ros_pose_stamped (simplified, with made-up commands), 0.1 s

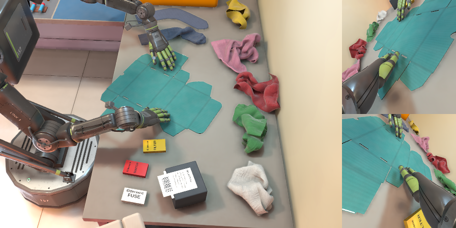R 559 -177 752, 1 -2 -100, 57 82 -1, 29, tips 56 104 75, 27 143 97, 4 153 102, -18 145 97, -39 121 88. L 564 226 750, 0 3 -100, -59 81 3, 31, tips 56 -104 74, 27 -144 96, 1 -156 98, -17 -145 98, -40 -123 85. Base. Camera 698 -933 1853, -3 61 -79, 100 6 0
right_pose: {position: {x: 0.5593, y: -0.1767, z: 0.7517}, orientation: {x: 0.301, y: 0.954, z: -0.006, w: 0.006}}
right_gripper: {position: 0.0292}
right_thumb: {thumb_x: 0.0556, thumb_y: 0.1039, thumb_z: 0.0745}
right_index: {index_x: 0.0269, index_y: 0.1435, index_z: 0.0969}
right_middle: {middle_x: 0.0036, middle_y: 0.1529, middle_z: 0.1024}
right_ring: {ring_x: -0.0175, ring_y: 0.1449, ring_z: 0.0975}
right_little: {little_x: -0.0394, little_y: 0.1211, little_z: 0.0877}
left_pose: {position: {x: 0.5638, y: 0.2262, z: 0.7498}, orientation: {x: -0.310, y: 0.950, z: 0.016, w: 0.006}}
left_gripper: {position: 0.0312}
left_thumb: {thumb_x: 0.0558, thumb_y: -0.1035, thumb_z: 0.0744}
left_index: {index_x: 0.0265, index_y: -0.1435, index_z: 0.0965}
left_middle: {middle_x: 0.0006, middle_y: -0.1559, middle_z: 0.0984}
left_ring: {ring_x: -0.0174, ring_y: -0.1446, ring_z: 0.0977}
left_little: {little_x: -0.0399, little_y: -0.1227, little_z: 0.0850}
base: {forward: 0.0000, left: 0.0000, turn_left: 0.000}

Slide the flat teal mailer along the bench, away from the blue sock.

right_pose: {position: {x: 0.5425, y: -0.1834, z: 0.7449}, orientation: {x: 0.299, y: 0.954, z: -0.025, w: -0.006}}
right_gripper: {position: 0.0145}
right_index: {index_x: 0.0269, index_y: 0.1433, index_z: 0.0971}
right_middle: {middle_x: 0.0055, middle_y: 0.1412, middle_z: 0.1137}
right_ring: {ring_x: -0.0176, ring_y: 0.1447, ring_z: 0.0976}
right_little: {little_x: -0.0397, little_y: 0.1226, little_z: 0.0852}
left_pose: {position: {x: 0.5203, y: 0.2191, z: 0.7436}, orientation: {x: -0.305, y: 0.952, z: 0.031, w: -0.006}}
left_gripper: {position: 0.0163}
left_thumb: {thumb_x: 0.0557, thumb_y: -0.1039, thumb_z: 0.0739}
left_index: {index_x: 0.0265, index_y: -0.1426, index_z: 0.0984}
left_middle: {middle_x: 0.0067, middle_y: -0.1479, middle_z: 0.1078}
left_ring: {ring_x: -0.0180, ring_y: -0.1451, ring_z: 0.0974}
left_little: {little_x: -0.0400, little_y: -0.1228, little_z: 0.0846}
base: {forward: 0.0000, left: -0.0001, turn_left: 0.000}
